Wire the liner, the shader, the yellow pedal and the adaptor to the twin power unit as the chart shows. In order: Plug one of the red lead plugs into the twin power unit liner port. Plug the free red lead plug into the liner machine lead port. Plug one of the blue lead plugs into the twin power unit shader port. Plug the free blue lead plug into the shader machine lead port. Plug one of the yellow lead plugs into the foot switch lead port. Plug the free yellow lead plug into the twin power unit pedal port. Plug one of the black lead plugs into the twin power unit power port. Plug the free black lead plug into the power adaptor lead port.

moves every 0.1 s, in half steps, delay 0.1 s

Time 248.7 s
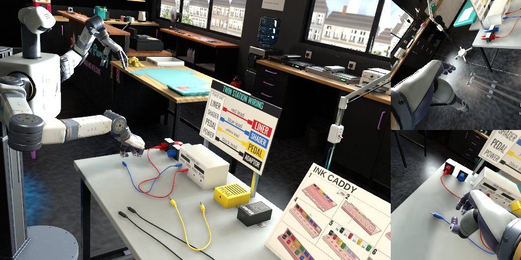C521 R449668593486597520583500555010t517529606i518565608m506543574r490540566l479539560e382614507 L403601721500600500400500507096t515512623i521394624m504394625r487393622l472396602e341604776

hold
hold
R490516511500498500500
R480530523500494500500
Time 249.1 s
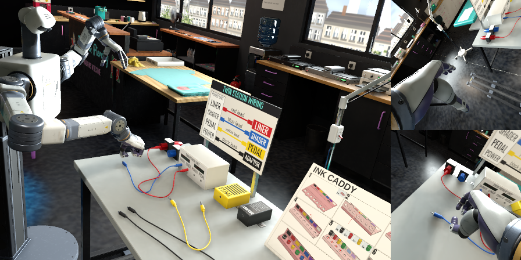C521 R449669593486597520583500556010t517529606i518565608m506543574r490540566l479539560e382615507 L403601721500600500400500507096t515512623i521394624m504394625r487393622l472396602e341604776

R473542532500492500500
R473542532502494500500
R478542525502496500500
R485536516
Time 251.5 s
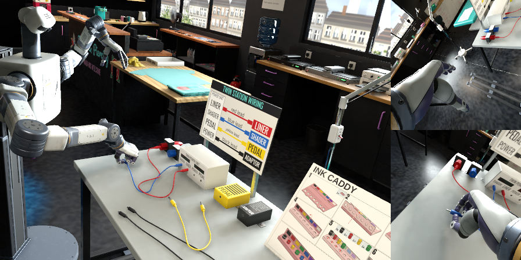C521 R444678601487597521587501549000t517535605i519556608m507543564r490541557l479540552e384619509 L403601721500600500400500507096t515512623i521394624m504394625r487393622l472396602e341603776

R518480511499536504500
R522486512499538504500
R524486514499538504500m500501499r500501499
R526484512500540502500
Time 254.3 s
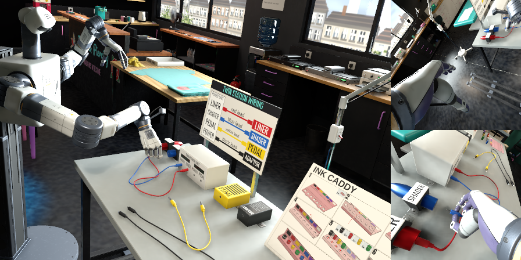C521 R475677616515596522550512414000t517535605i519556608m507545562r490542556l478541551e415628555 L403601721500600500400500507096t515512623i521394624m504394625r487393622l472396602e341604776

R502500502500502500500
R511500508500504500500
R520500513500506500500t503509496r500501500
R524500516500508502500
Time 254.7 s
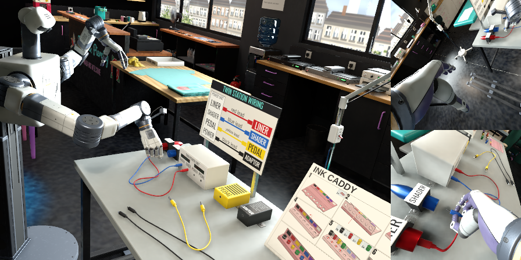C521 R477677618515596522548512413000t517535605i519556608m507545562r490542556l478541551e416628558 L403601721500600500400500507096t515512623i521394624m504394625r487393622l472396602e341604776

R522500514
R518500511500504500500e507490521
R515500510
R513500508
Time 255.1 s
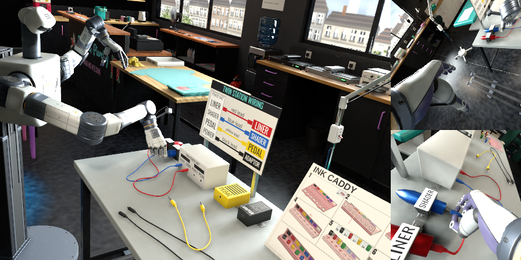C521 R481677620515597521545512412000t519535606i519556608m507545562r490543556l478541551e418627563 L404601721500600500400500507096t515512623i521394624m504394625r487393622l472396602e341603776

R511500508
hold
hold
hold
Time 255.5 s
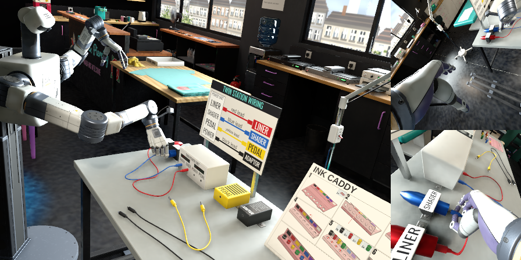C521 R482677621516597521545512412000t518535606i519556608m507545562r490543556l478541551e418627564 L403601721500600500400500507096t515512623i521394624m504394625r487393622l472396602e341603776

hold
R504500501
R506500501500502500500t503513493i503487491
R510500504500504500500t503515492i503485490
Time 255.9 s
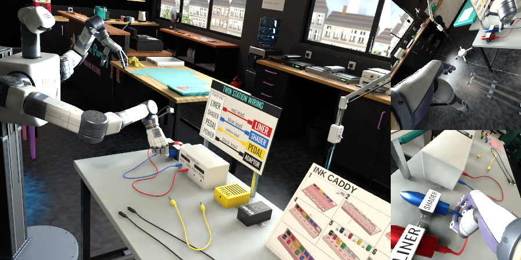C521 R482677621516597521545512411000t518535605i519556608m507545562r490543556l478541551e418627564 L403601721500600500400500507096t515512623i521394624m504394625r487393622l472396602e341603776

R511500506500510500500t503516492i503484490
R513500508500514500500
R513500510500518500500
R515500510500518500500
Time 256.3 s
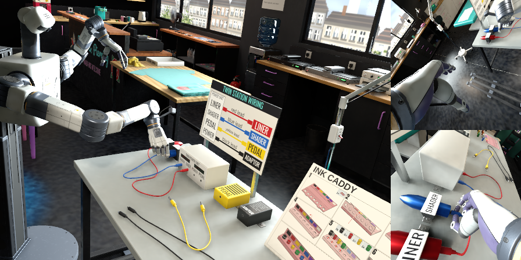C521 R483677622517597519537512408000t516535606i519556608m507545562r490543556l478541551e418627568 L403601721500600500400500507096t515512623i521394624m504394625r487393622l472396602e341603776

R516500513500518500500
R518500513500516500500
R518498515500514500500t508516491i503484489
R514496512500510500500
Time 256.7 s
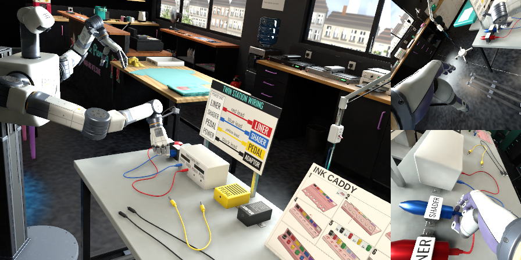C521 R485677623519597517527512404000t514536606i519556608m507545562r490543556l478541551e419627573 L403601721500600500400500507096t515512623i521394624m504394625r487393622l472396602e341603776

R512496512t506516491
R513500510
hold
R513500510
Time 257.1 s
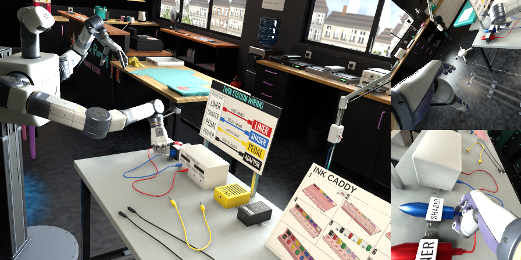C521 R485677623520597517524512404000t512536605i519556608m507545562r490543556l478541551e419627575 L403601721500600500400500507096t515512623i521394624m504394625r487393622l472396602e341603776

hold
hold
R503498505500484500500
R496498499500472500500
R492498497500468500500
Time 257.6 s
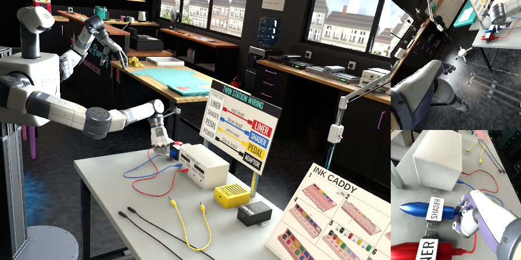C521 R485677623519597518530512405000t513536606i519556608m507545562r490543556l478541551e419627571 L403601721500600500400500507096t515512623i521394624m504394625r487393622l472396602e341603776

R492498497500472500500e498492463
R494498499500482500500
hold
hold
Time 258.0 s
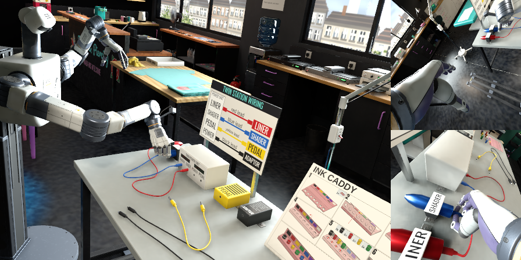C521 R484677622516596521545512411000t516536606i519556608m507545562r490543556l478541551e418626566 L404601721500600500400500507096t515512623i521394624m504394625r487393622l472396602e341604777

Rt502512493i503487492
R498498500t501504498i501495498
Rt500499500i500501500
R496494499t500497500i500503500
R491476494t500495500i499505499
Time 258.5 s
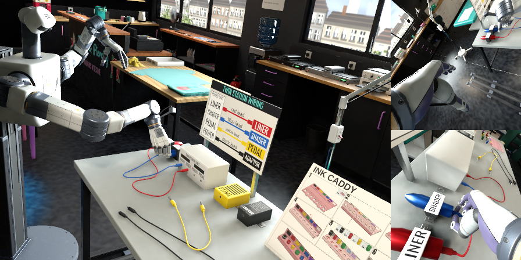C521 R484676622516597521545512411002t516534606i518557609m507545562r490543556l478541551e418626566 L404601721500600500400500507096t515512623i521394624m504394625r487393622l472396602e341604776

R486458486500498500500t500491501i499509499m500499505r500499502l500499501
R483456457498492500500t501496500m500499506r500498506l501498505
R481466426498484500500i499504500m500500507r500499504l500499504
R481484402498476500500m500500506l500499503e467488387
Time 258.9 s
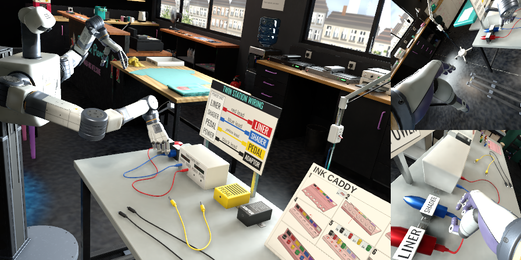C521 R481669617515597521548511413012t517527606i517566608m507544567r490541560l479540554e417623556 L403601722500600500400500507096t515512623i521394624m504394625r487393622l472396602e341604776

R484496388500472498500m500500505r500500502l500500502e455488377
R486502386500472498500
R486500384498472498500m500500502r500500502l501500502
R484500386498470498500r500500502
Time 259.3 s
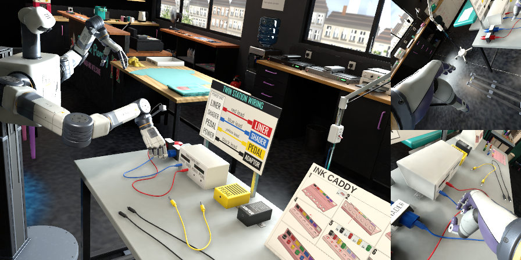C521 R478668595513597523564510424012t517528606i517566608m507544573r490541563l478539557e406622532 L404601721500600500400500507096t515512623i521394624m504394625r487393622l472396602e341604776

R484502386498470498500r500500502l500500502e422488403
R484502384498472498500r500500502l500500502e417486410
R486502384498472498500e416484420
R484502386498472498500r500499501e416484430
